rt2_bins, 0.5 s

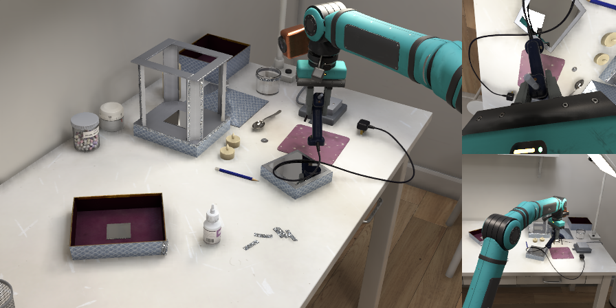R 787 -454 895, 0 0 -100, 87 50 0, 26. Camera 263 940 1714, 40 -74 -54, -87 -50 4

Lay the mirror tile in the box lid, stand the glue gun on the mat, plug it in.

0 144 97 113 127 128 183 255
